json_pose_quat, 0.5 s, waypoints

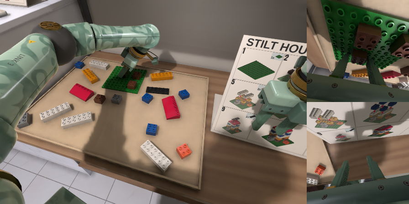R 497 -126 131, 0 0 -100, 23 -97 0, 43. L 620 405 39, -13 56 -82, -97 -23 0, 43. Base. Head 27 48. Camera 195 36 440, 60 30 -74, 45 -89 0
{"right": {"position": [0.497, -0.126, 0.131], "rotation": [0.002, 0.993, 0.115, -0.002], "gripper": 0.043}, "left": {"position": [0.620, 0.405, 0.039], "rotation": [0.188, -0.749, 0.590, 0.236], "gripper": 0.043}, "base": [0.000, 0.000, 0.000], "head": [0.471, 0.839]}

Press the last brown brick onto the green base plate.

{"left": {"position": [0.592, 0.404, 0.074], "rotation": [0.157, -0.758, 0.602, 0.196]}, "head": [0.470, 0.839]}
